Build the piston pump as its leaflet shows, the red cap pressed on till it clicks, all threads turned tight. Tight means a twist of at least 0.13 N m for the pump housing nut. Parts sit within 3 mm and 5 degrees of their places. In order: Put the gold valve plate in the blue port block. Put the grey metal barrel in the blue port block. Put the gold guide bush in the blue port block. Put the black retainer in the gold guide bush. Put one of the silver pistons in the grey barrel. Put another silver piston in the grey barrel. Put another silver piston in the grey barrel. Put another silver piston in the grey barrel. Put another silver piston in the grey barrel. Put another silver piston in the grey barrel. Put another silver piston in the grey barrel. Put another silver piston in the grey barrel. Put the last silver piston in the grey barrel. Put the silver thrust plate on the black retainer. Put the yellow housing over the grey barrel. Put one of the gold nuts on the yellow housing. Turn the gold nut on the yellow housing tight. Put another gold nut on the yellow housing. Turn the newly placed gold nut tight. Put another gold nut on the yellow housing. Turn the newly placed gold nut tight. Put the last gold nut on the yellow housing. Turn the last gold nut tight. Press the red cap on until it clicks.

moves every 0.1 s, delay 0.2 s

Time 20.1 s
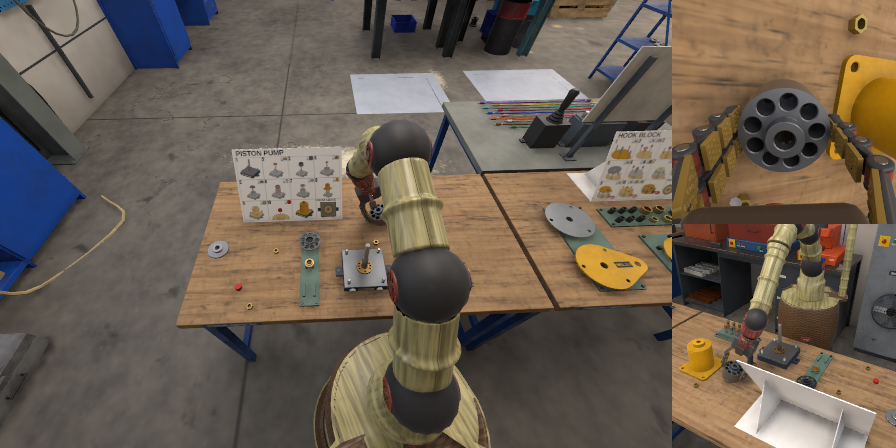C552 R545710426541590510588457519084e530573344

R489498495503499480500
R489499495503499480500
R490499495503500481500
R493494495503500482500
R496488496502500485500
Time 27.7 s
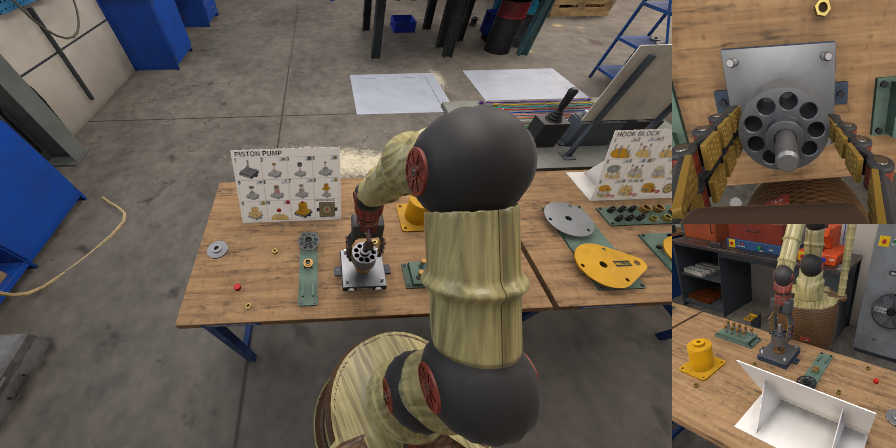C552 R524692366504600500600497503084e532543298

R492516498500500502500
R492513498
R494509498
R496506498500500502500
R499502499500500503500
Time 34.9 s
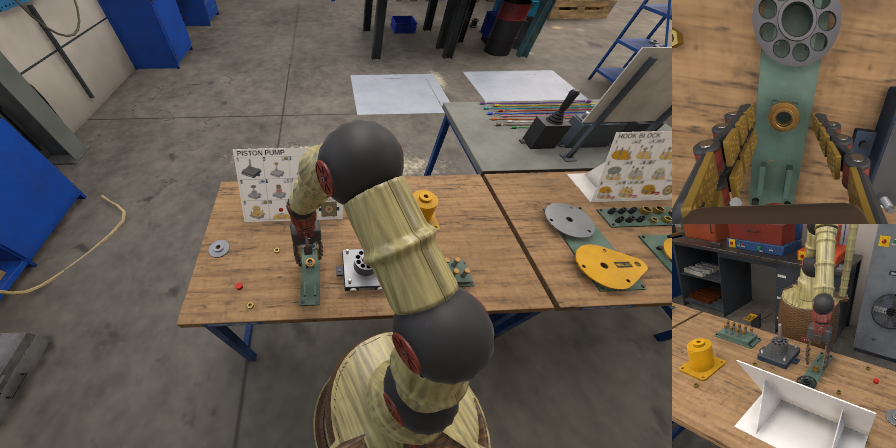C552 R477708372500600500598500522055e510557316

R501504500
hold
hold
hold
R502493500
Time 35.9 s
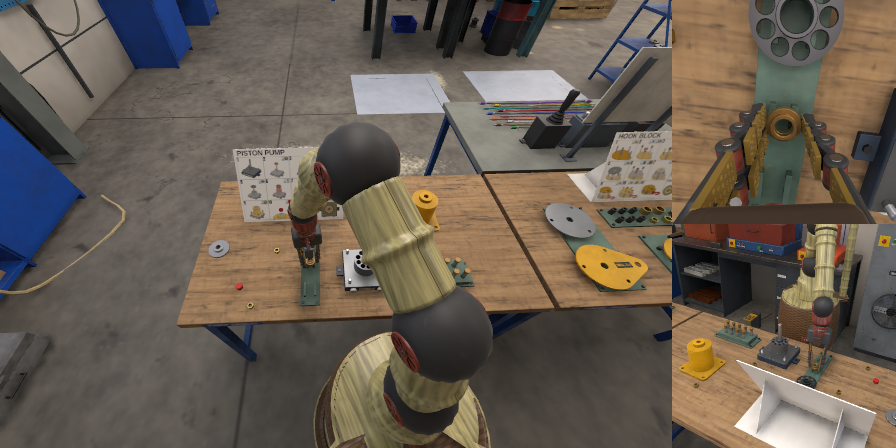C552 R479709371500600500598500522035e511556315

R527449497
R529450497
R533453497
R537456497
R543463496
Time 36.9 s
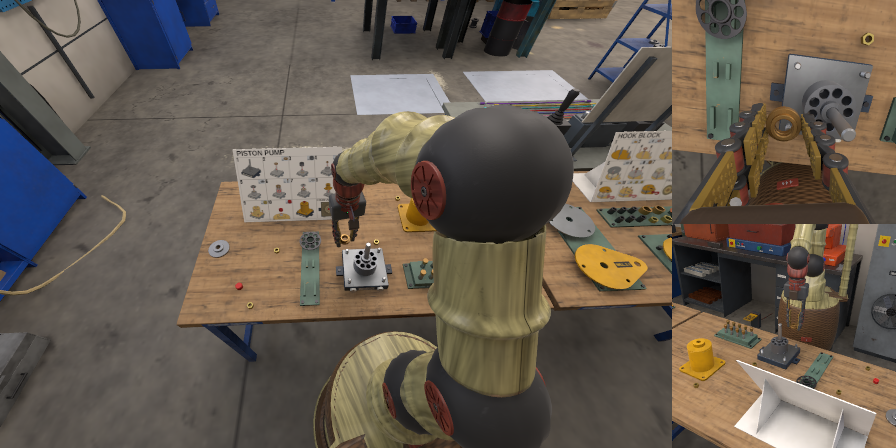C552 R511670368499600501598501522035e533537288

R525504496
R515502498
R507500499
R503499499
hold
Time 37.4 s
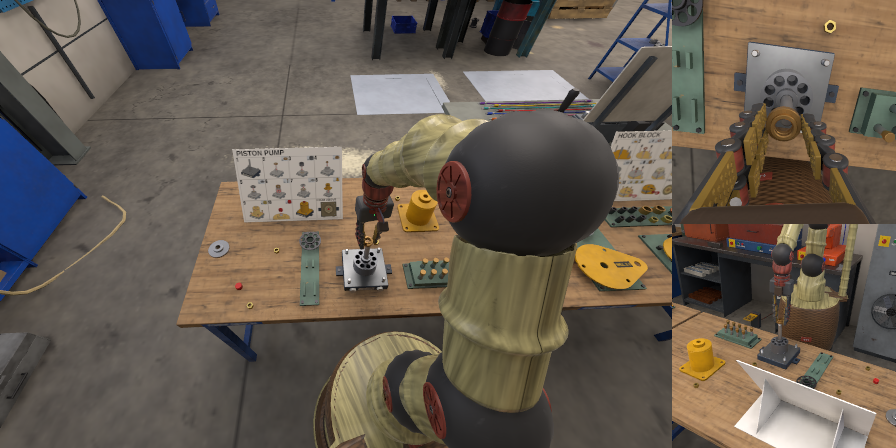C552 R526671367500600500598500522035e537536285

hold
hold
R501502498
R501505498
R501508498
R501509499
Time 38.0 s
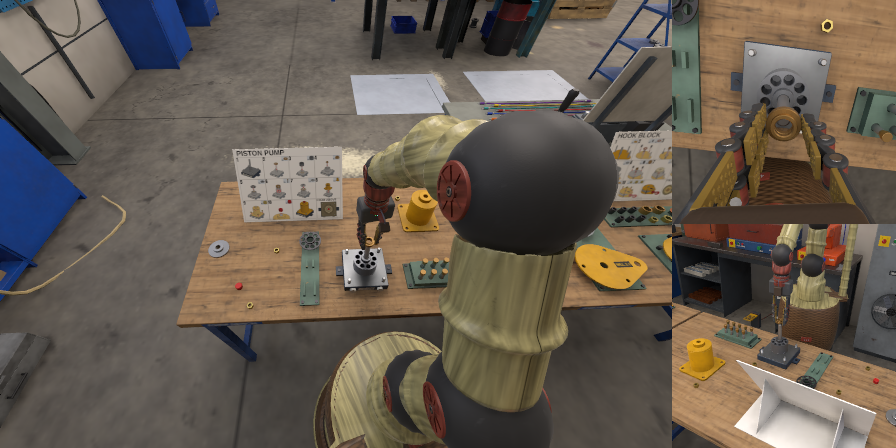C552 R528671367500600500598500522035e537536285

R501515499
R501521499
R501529499
R501530499
R501528498
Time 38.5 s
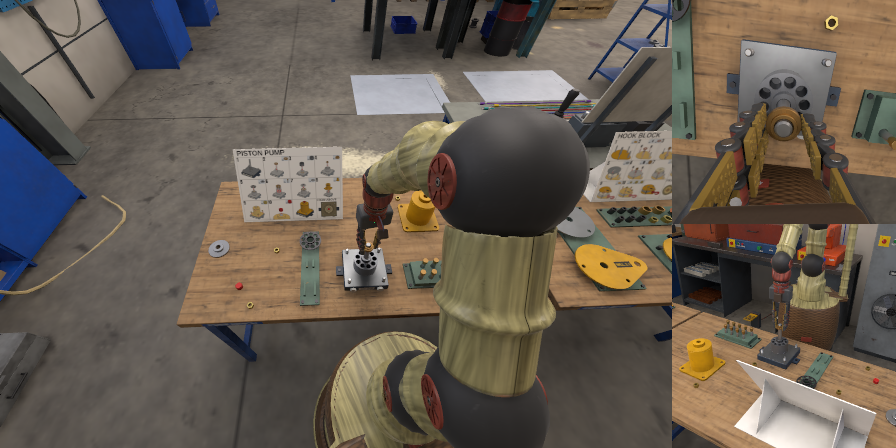C552 R528678367500600500598500522035e537538290

R501522498
R501515498
R501509499
hold
hold
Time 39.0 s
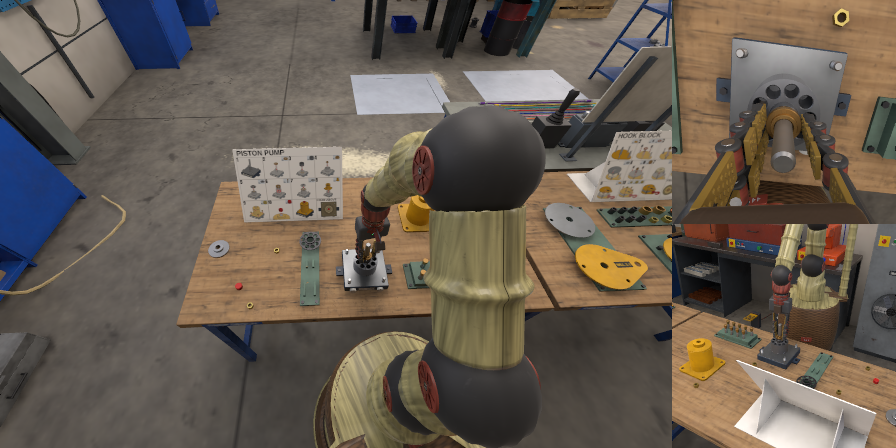C552 R528692366500600500598500522035e536543298

hold
R501499499500500500511
hold
hold
hold
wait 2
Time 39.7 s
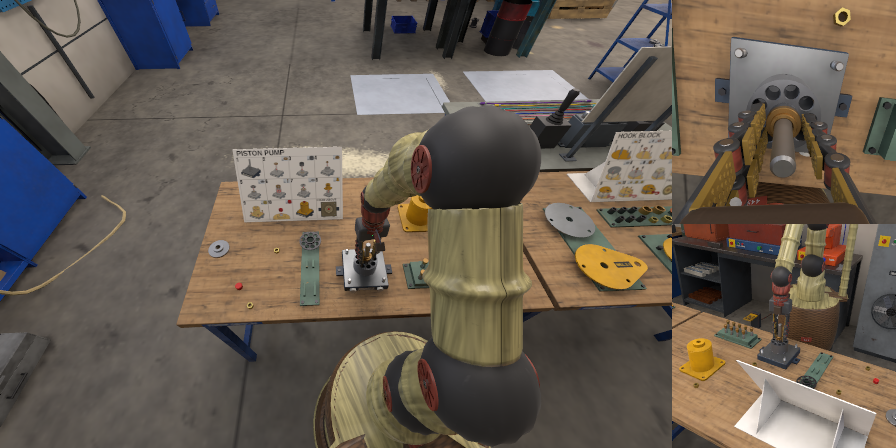C552 R528693366500600500598500522037e536543299

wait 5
R500499498
hold
hold
hold
R500492500
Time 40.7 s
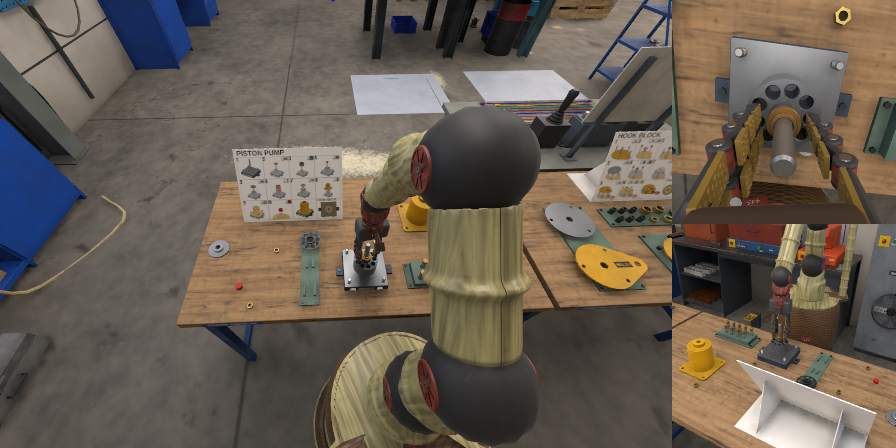C552 R527693366500600500598500522046e535543299

R500486501500500501540
R499482506500499501540
R497484512500499500540
R492492524500499500540
R486501533500500500540
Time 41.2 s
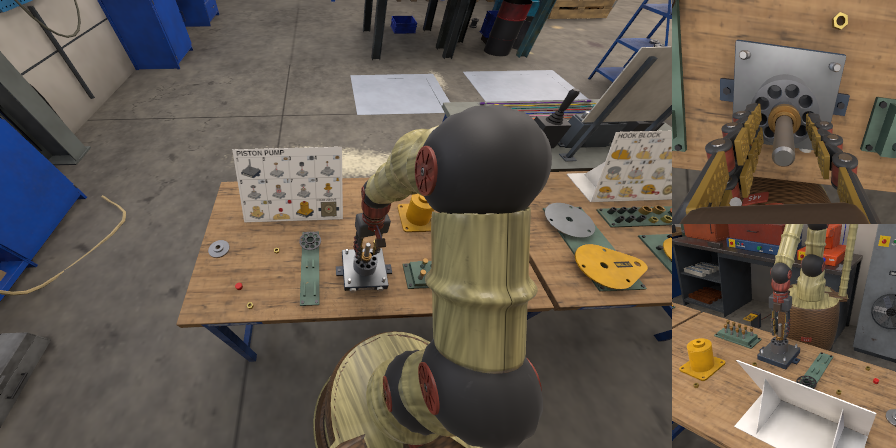C552 R527688368499600500597500523046e536542298

R474509537500499500540
R463511535500499500540
R454512528501499500540
R451512524501499500540
R449512520501499501540
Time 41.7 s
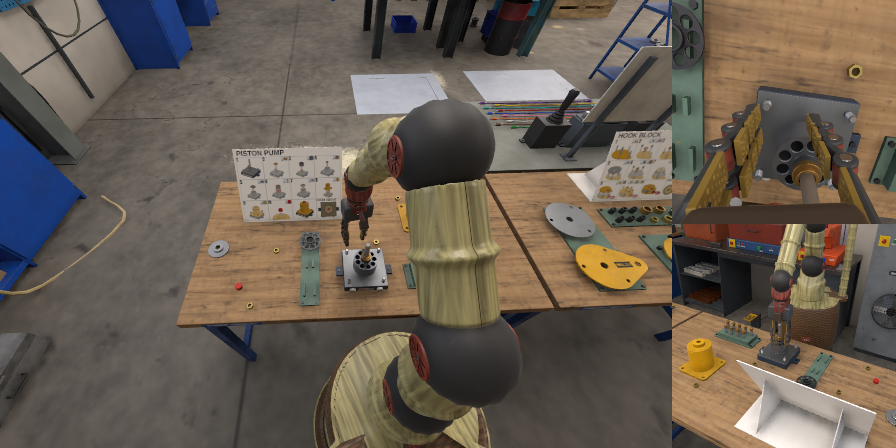C552 R515691384500600499597500524049e531547309

R449512520501499501540
R449512519501499501540
R451511518501499501540
R458510514
R466508511501499501500
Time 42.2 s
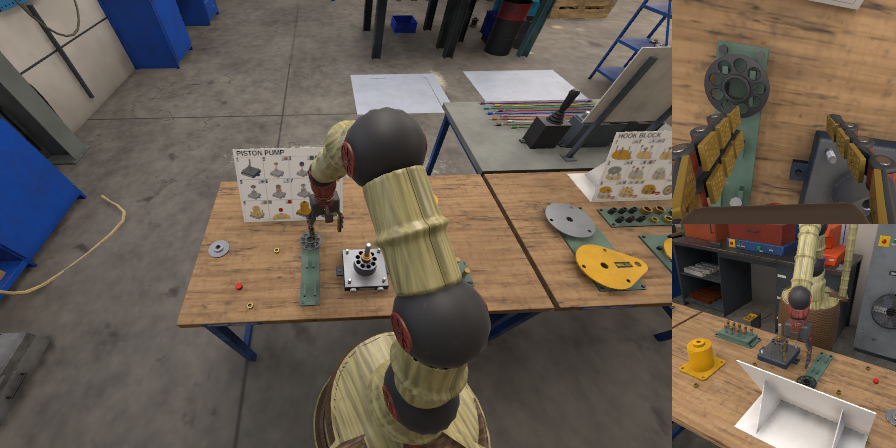C552 R490698395501600499597499525091e519556322

R477504507
R486501505
hold
hold
R501498499
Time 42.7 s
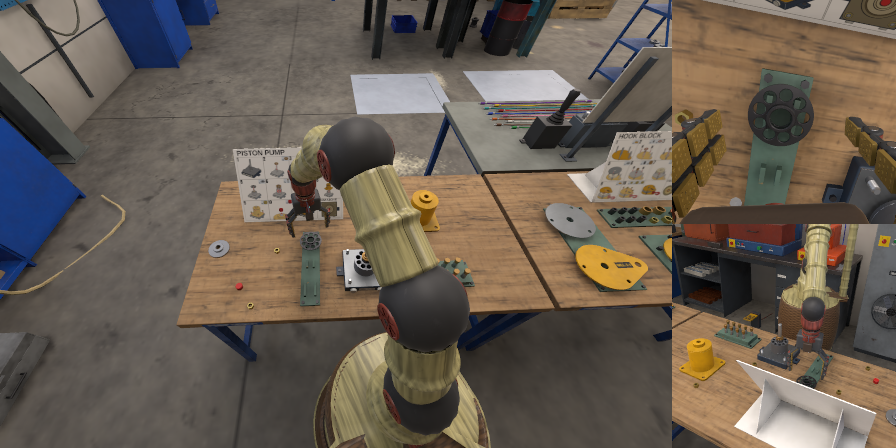C552 R476701399501600500596499526117e511562327

hold
hold
R501504497500500501487
R501510494
R502519492
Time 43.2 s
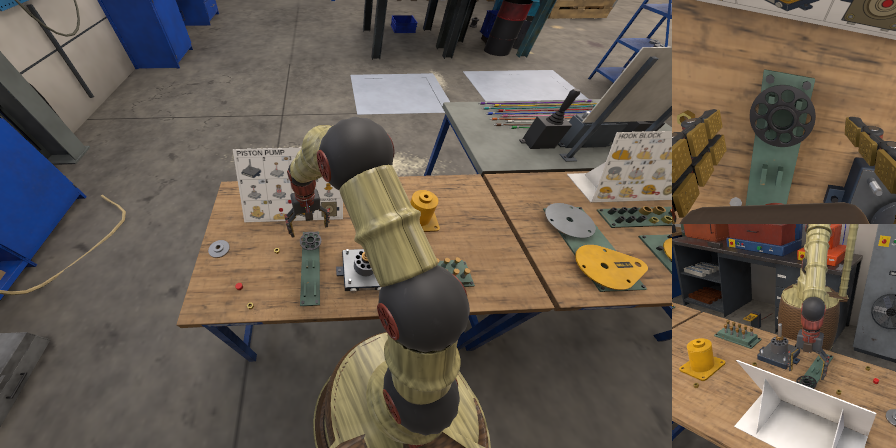C552 R476701399500600500596500526117e510562327

R501524492
R501525494
R501521497
R501514499
R502511498500500500474
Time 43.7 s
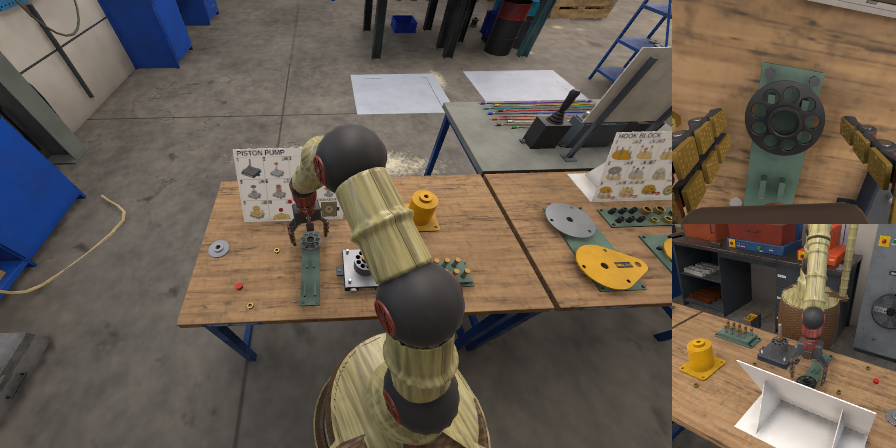C552 R476712396500600500596500526106e509566330

R502505499
hold
R501498500
hold
hold
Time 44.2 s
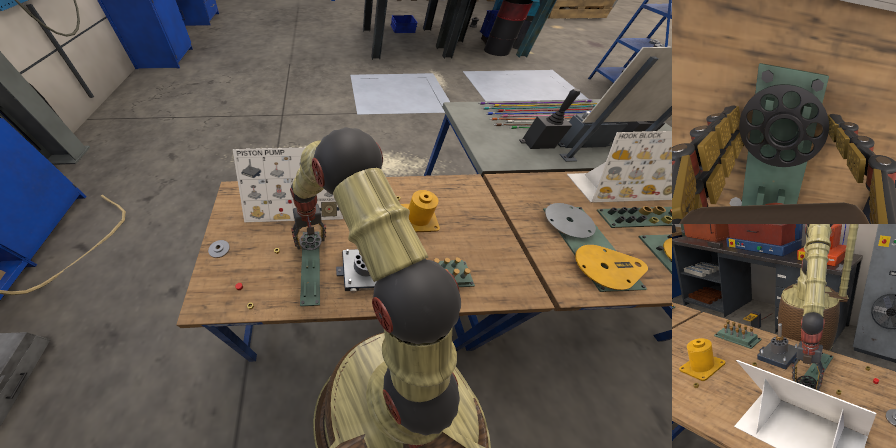C552 R476716396500600500596500526085e508569332

R501493499
R502487499500500500490
R507476496
R513468493500501500500
R520459489500502500500
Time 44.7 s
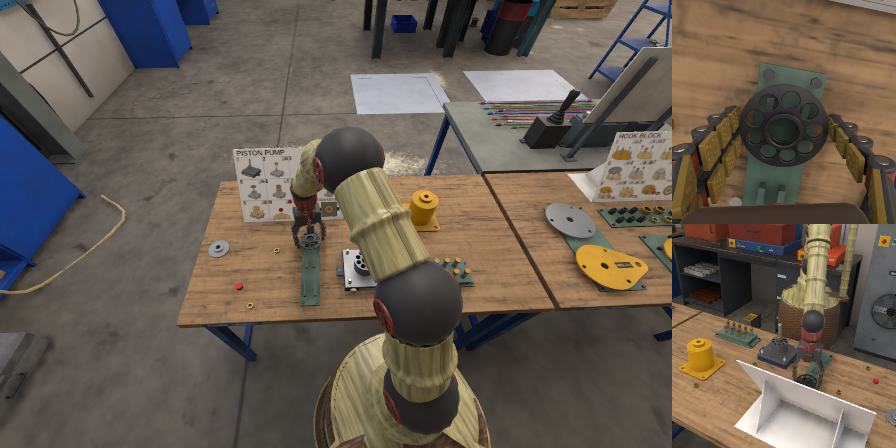C552 R476714396500600500596500526085e508568331

R524454486500502500500
R526452485499502500500
R527453485499502500500
R529455484499503500500
R531458482
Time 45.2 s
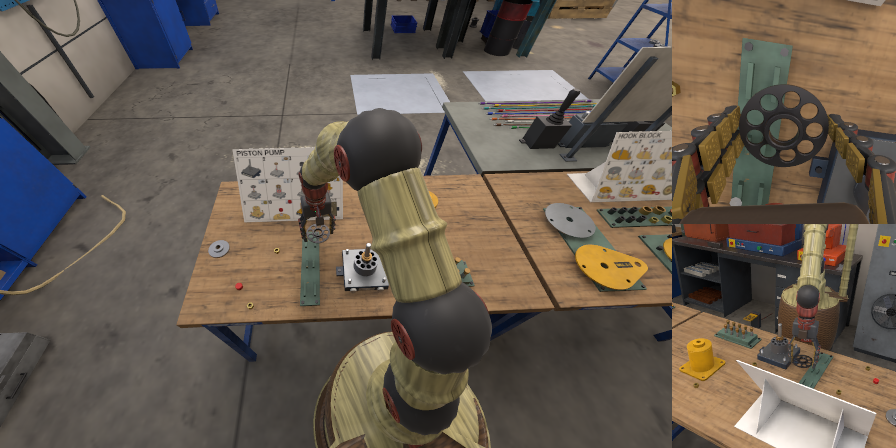C552 R486693390499600501597501524085e516555319

R535463480499502499500
R539468478499502499500
R543476475499503499500
R545483474499503499500
R546491473
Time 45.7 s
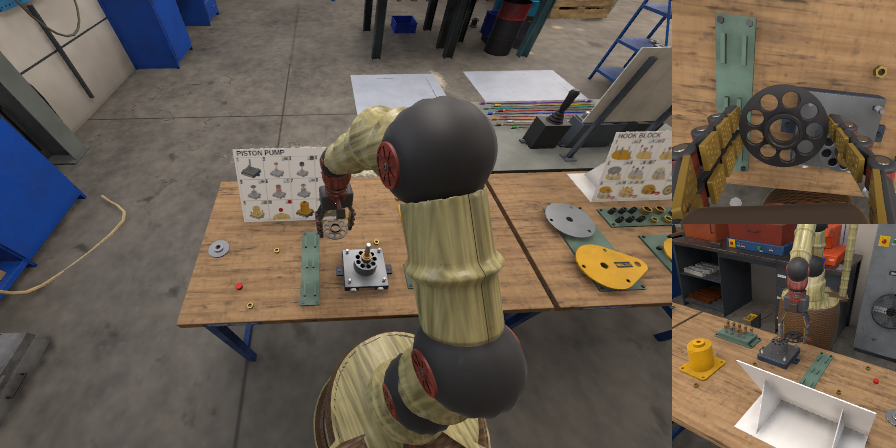C552 R503675381499600501598501520085e527543302

R544497475500502499500
R537501478500502499500
R529503483
R520503488499501499500
R513502493
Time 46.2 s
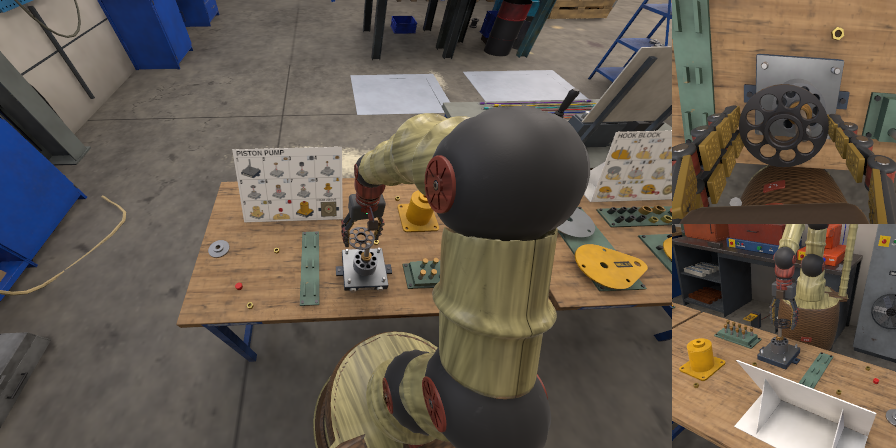C552 R521673370499600501599501516085e535538289

R506500496
hold
hold
R501498499
hold
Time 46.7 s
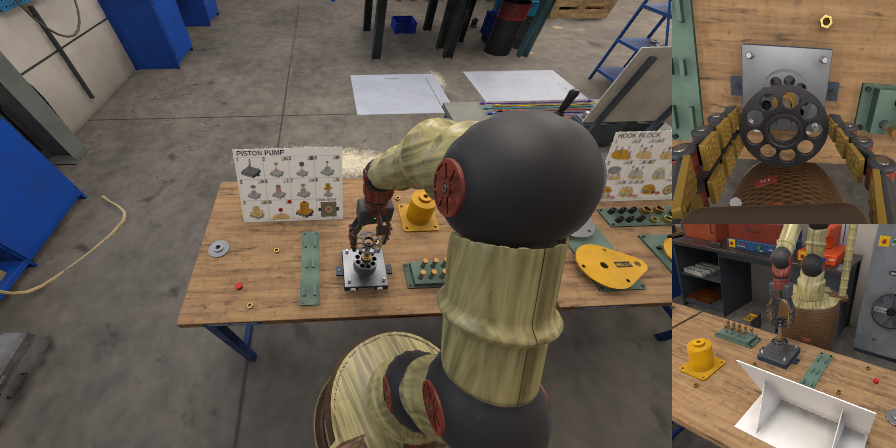C552 R527674367500600500599500515085e537537287

hold
R501502500
R501505500
R501507499
R500508499
R500512499
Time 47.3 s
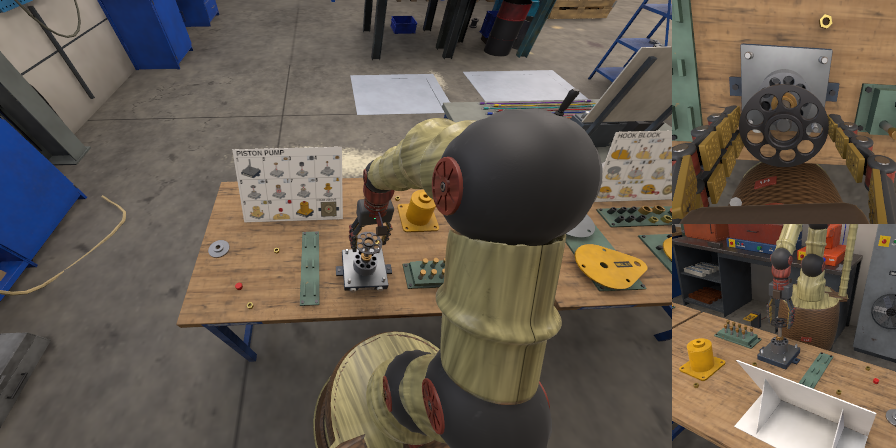C552 R527675367500600500599500515085e537538288

R500517499
R501523499
R501527499
R501526499
R501521498
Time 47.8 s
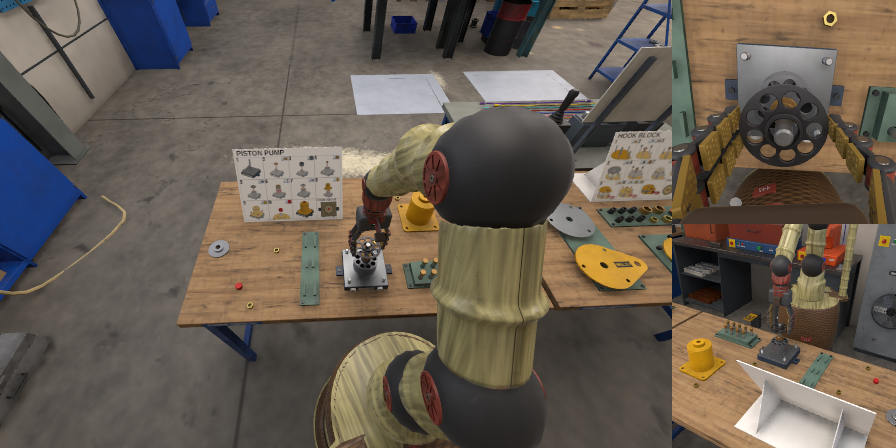C552 R527683367500600500599500515085e536540294

R501513498
R500507498
R500502499
hold
hold
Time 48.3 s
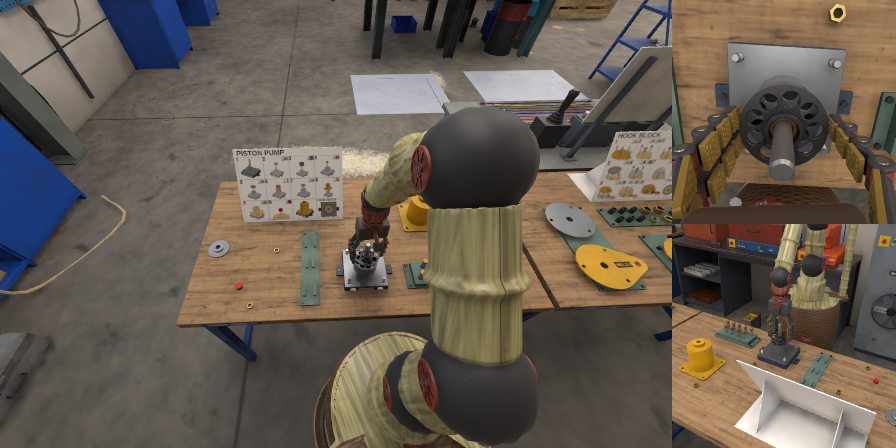C552 R527693367500600500599500515085e536544300

hold
R501499499500500500511
hold
hold
hold
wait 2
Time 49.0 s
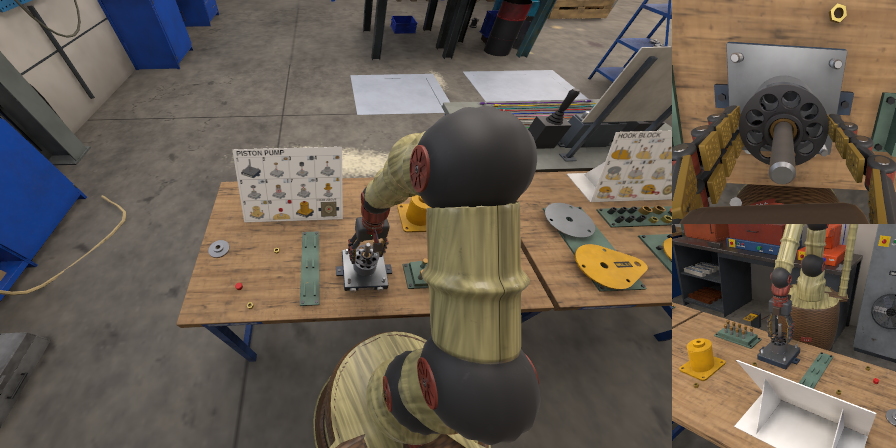C552 R527694367500600500599500515085e536544301

hold
hold
hold
R500493499
R500486499
R501476499500503500500
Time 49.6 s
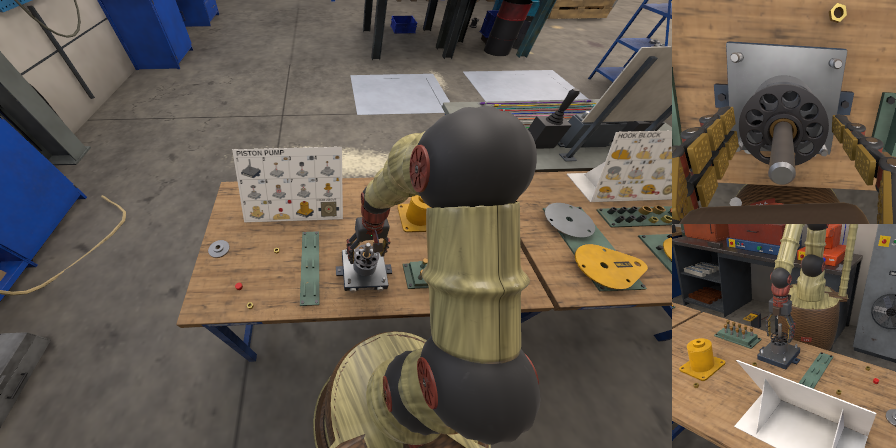C552 R527694367500600500599500515096e536544301

R502469499500506500500
R505461499500511500500
R509458498500515500460
R517461497500518500460
R525469496500519500460
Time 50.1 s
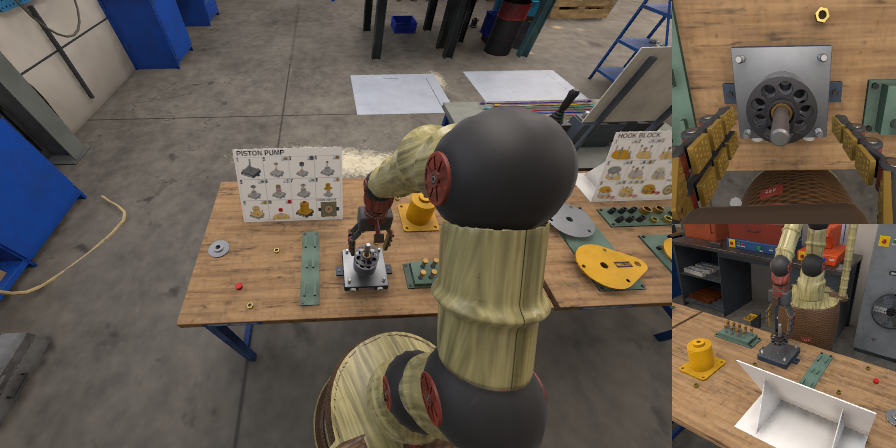C552 R529680366500600500600500505096e537540292

R536481494499519500500
R545492492499519500500
R550503491499519499460
R551511492500519499460
R550519492500518499460
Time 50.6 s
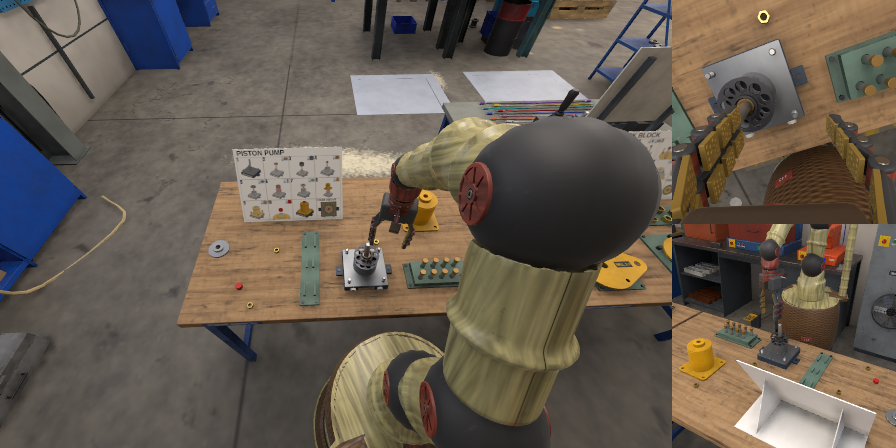C552 R545669364499600500596501472081e540536282

R548523491500518499460
R545525491500518498500
R542524492500517498500
R536522493500514499500
R528518494500511499500
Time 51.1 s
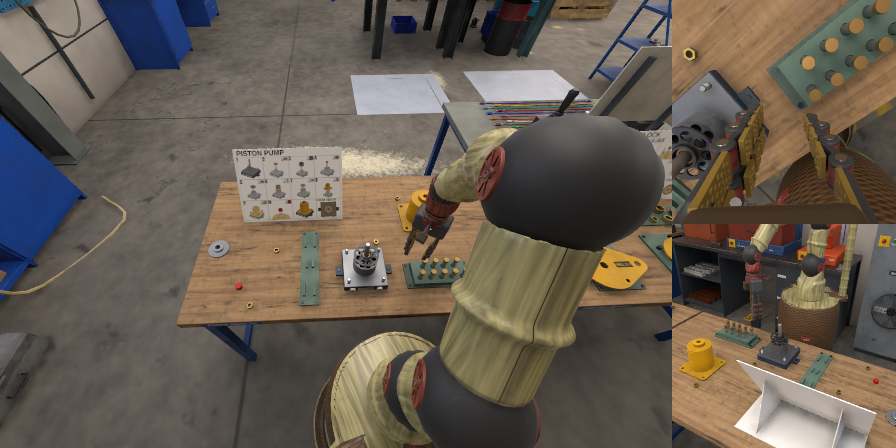C552 R568680361499600500583501444036e546538287

R519512496500508499500
R511507496500505498500
R505503498
hold
R499499499500500500500
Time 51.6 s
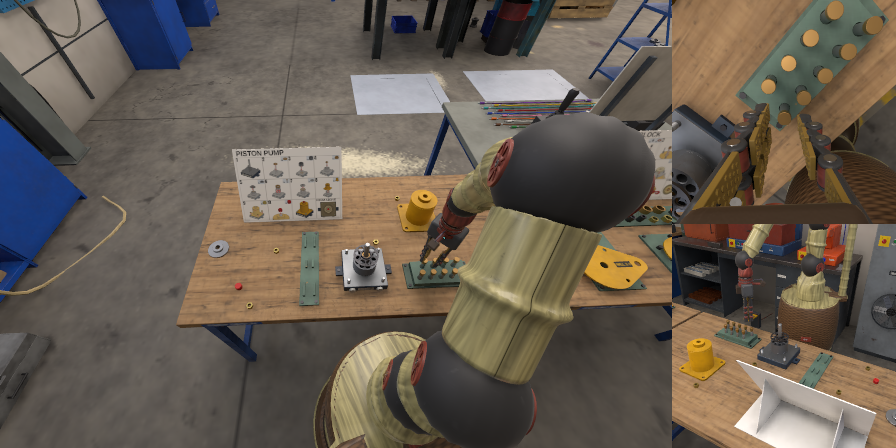C552 R579687359500600500573500432028e552541293

hold
hold
R498503497
R495509495
R492518492
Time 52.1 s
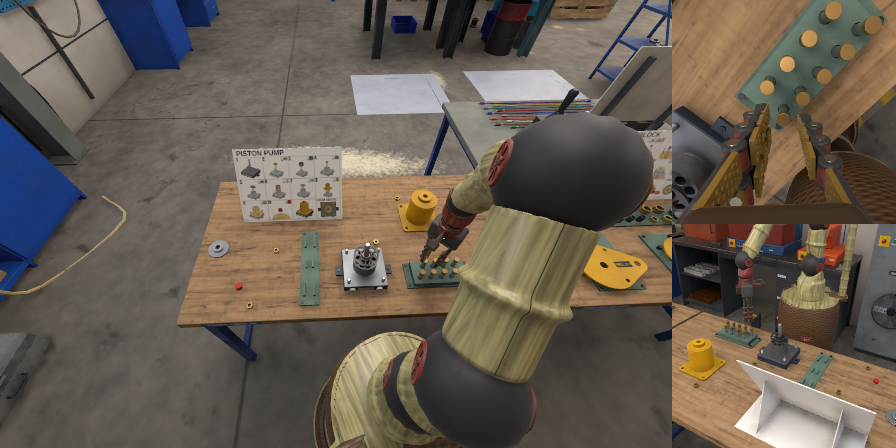C552 R579688359500600500573500432028e552541293

R492524492
R494524493
R497519496
R499512498
R499509498501500500485
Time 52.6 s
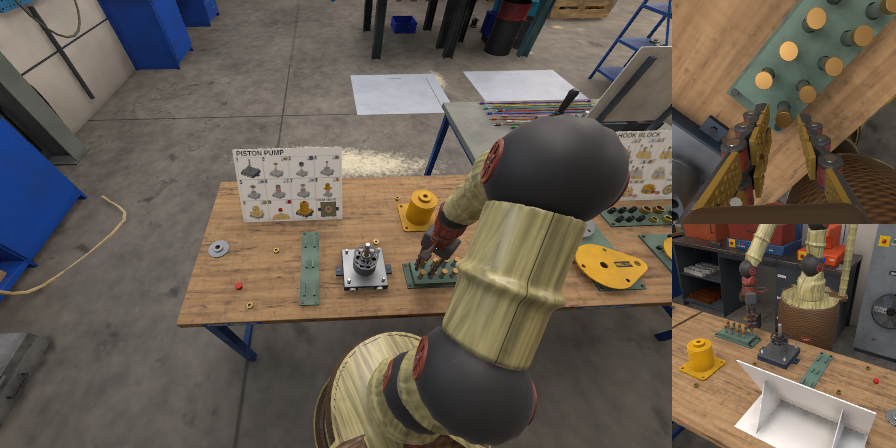C552 R576698356500600500573500432028e554544298

hold
hold
hold
hold
R500499499
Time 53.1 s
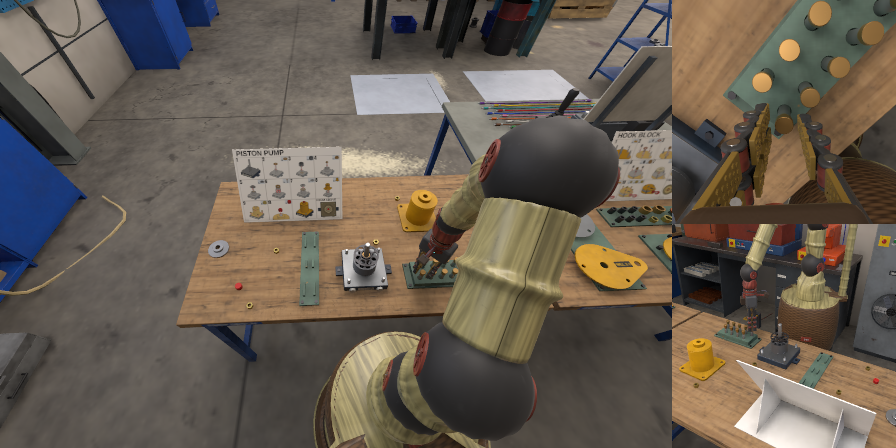C552 R576701356500600501573501432027e555546300

hold
R499499499500500500492
hold
hold
R500493499
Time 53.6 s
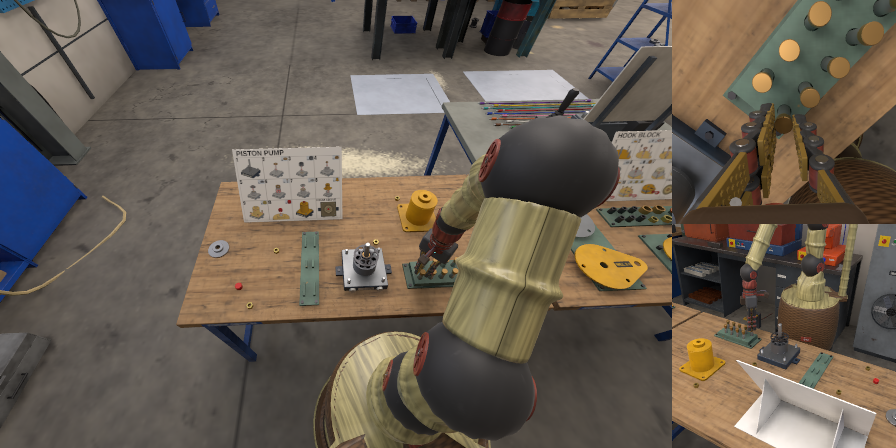C552 R576701356500600500573501432018e555546300

R500485499
R500471499
R498462499500501500500
R490458502500505500500
R479461506499508500500
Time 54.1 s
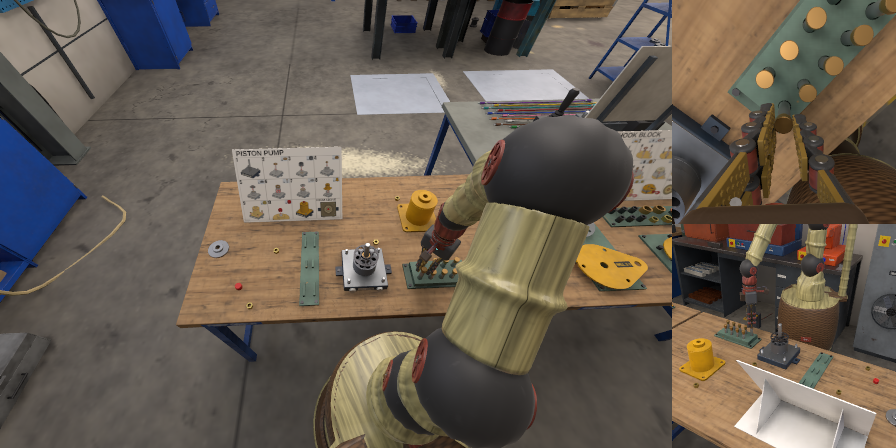C552 R576694356500600501573501432018e553544296

R465467512499511500500
R455473516500512500500
R449479518500513501500
R448482517500512501500
R449485517500511502500
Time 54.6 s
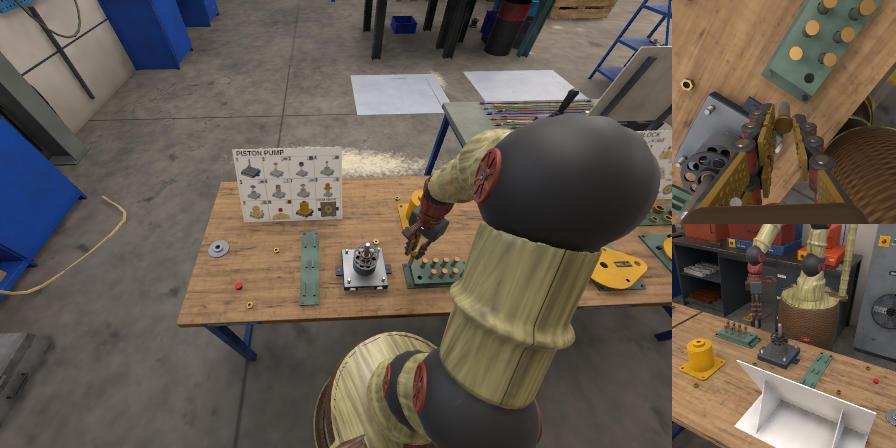C552 R562678361501600500561499421018e545538287

R450487517500510501500
R457489515500509502500
R465491512501508501500
R476494508501506501500
R485496504
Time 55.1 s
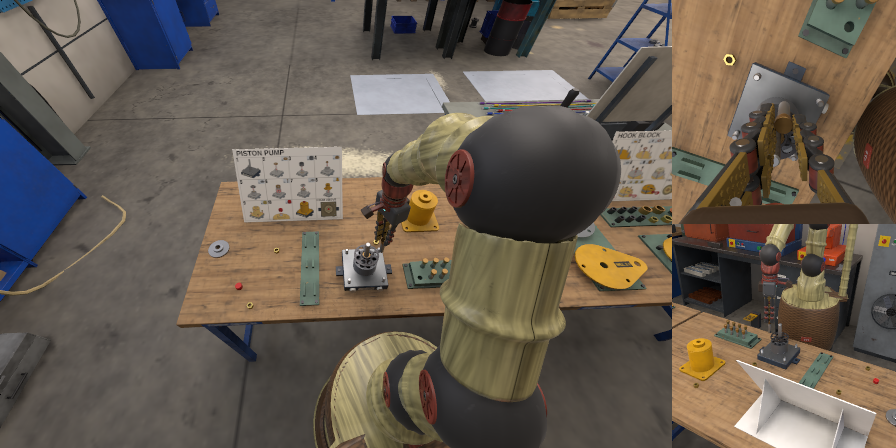C552 R538672370501600500546499411018e540537288

R493497502500501501500
hold
hold
hold
R501503499
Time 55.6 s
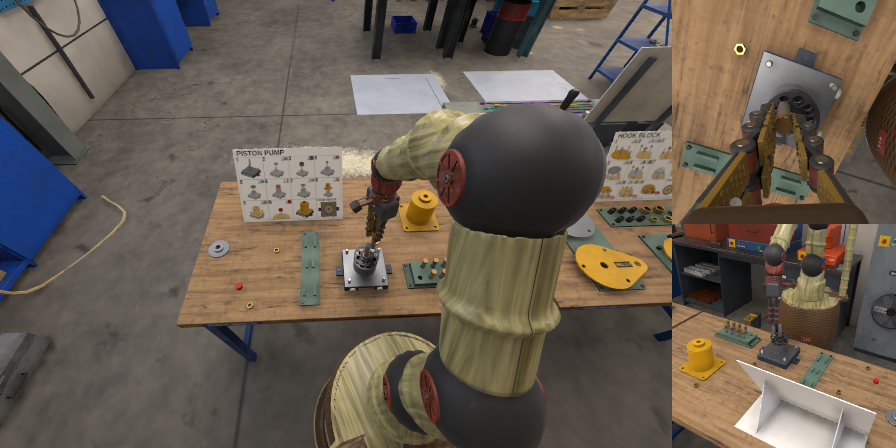C552 R533671372501600500542500409018e538537289

R502507499
R502510499
R501511499
R500514499
R500516499
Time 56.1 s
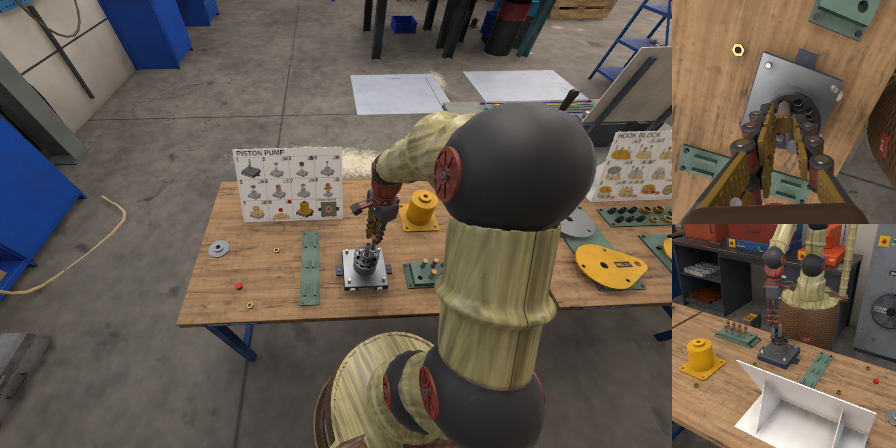C552 R533674372500600500542500409018e538538291

R500515498
R501513499
R501513498
R501514499
R500512499
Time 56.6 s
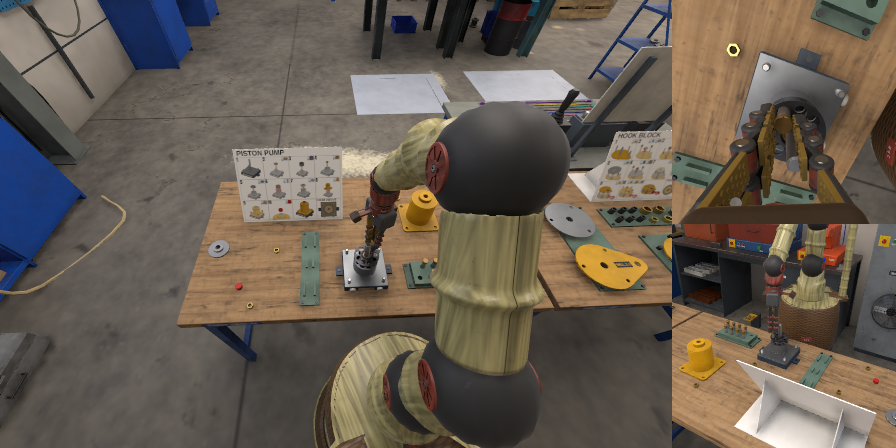C552 R533682372500600500542500409018e538540296

R500508499
R500503499
hold
hold
R501499499500500500510
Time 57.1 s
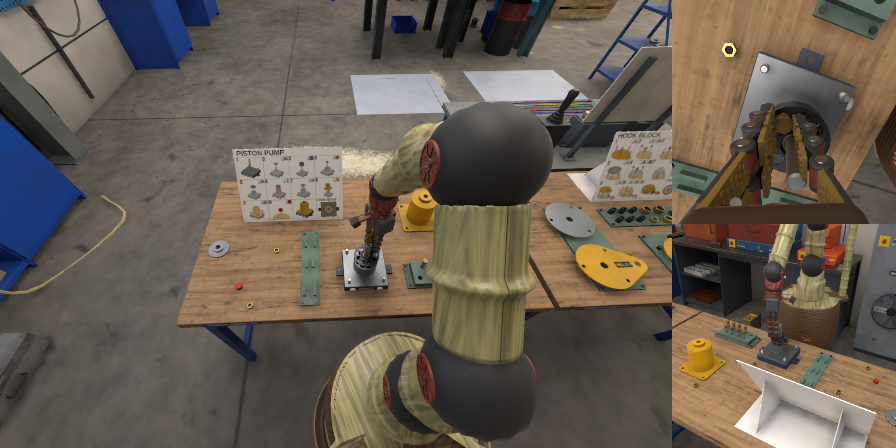C552 R533687372500600500542500409018e538542299

hold
hold
hold
hold
hold
hold
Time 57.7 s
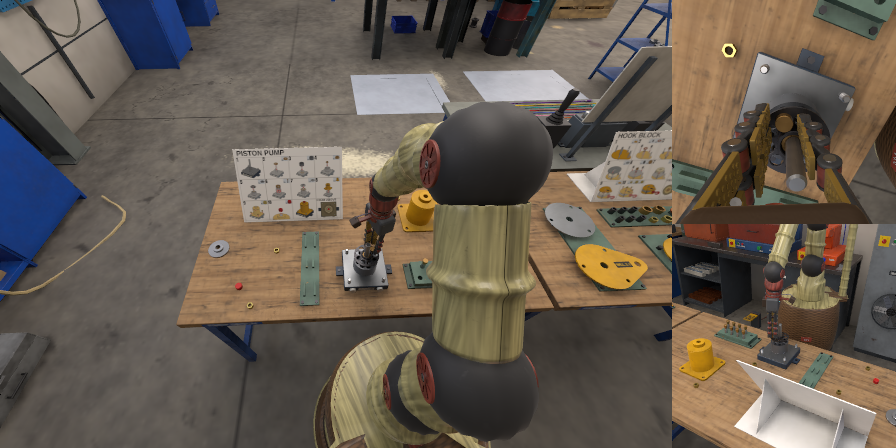C552 R533688372500600500542500409028e538542300

hold
R500492499
R500485499
R500475499
R500472498
R503475499
R507485498500498500500
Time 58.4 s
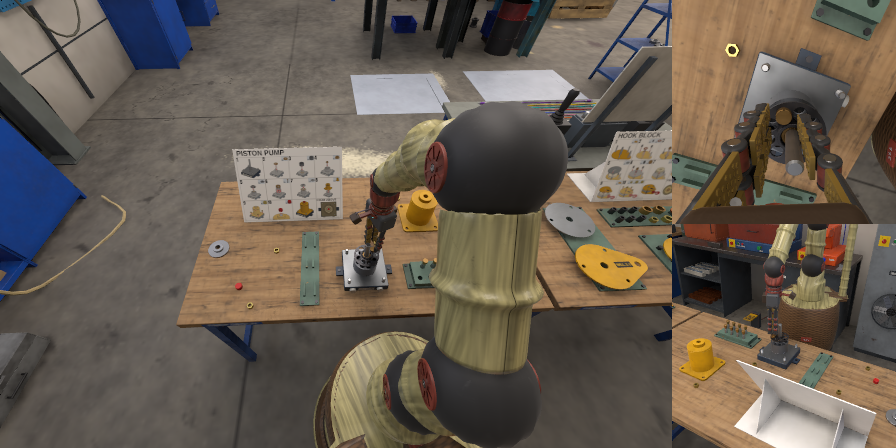C552 R533683371500600500542500409028e538541296

R519497498500495500500
R532506497500493500500
R544514495500491500500
R550518495500490500500
R552522493500489500500
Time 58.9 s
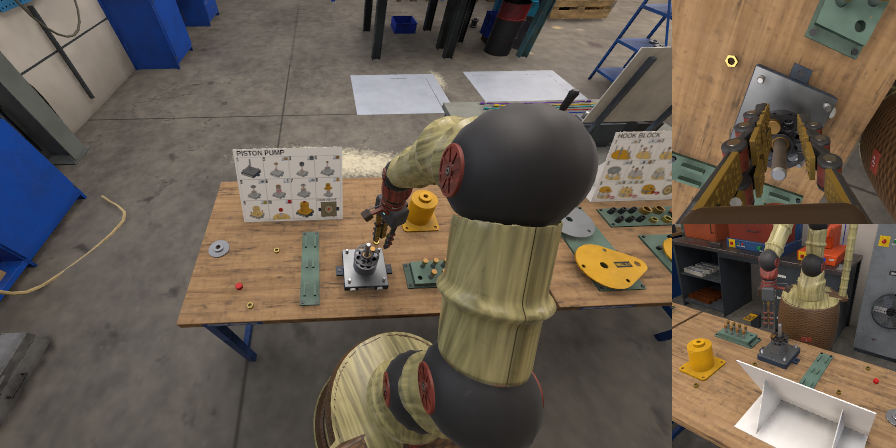C552 R542678371500600500549500413028e540539293

R552523494500489499500
R551523494500490499500
R549521495500490499500
R542519494500492499500
R533515495500493498500
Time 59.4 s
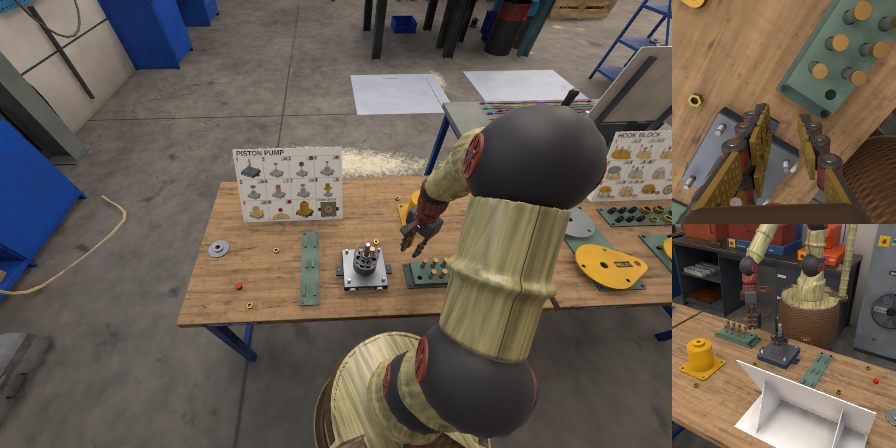C552 R567690369499600500563501423028e549543299

R522509496501495498500
R513505497
R506501498
hold
hold
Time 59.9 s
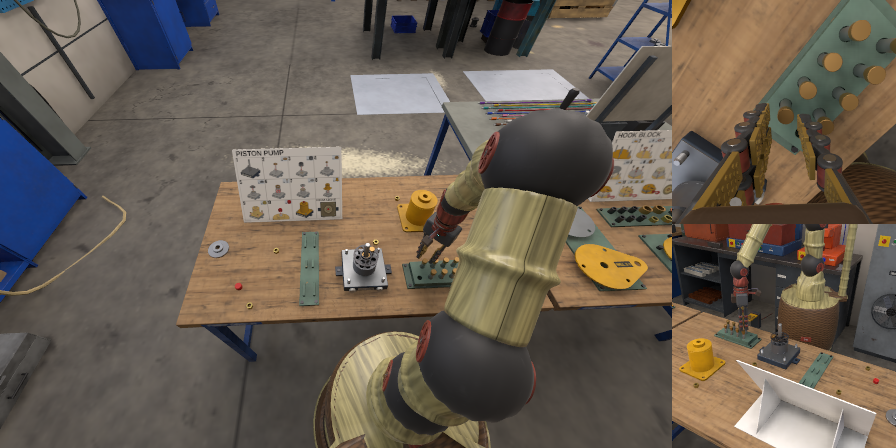C552 R580696367499600500570501429028e556547304

hold
hold
R499499498500499500500
hold
R499498498
hold
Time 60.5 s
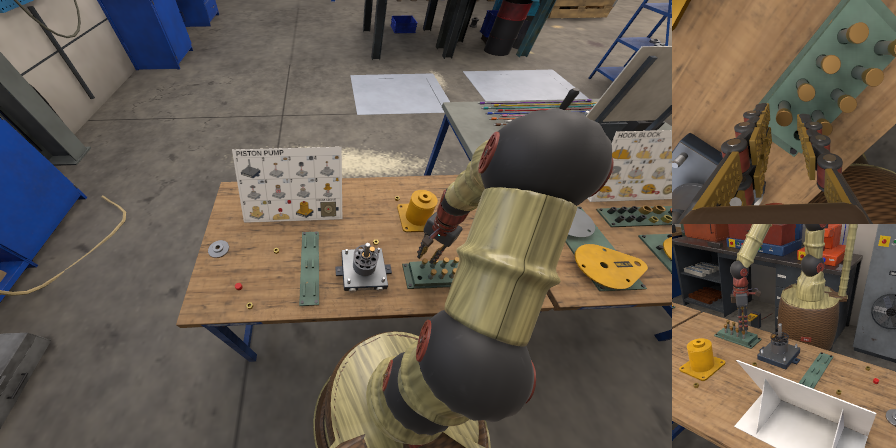C552 R580696367500600500570500429028e556547304

hold
hold
R499502499
R499506499
R499509499
R500510499
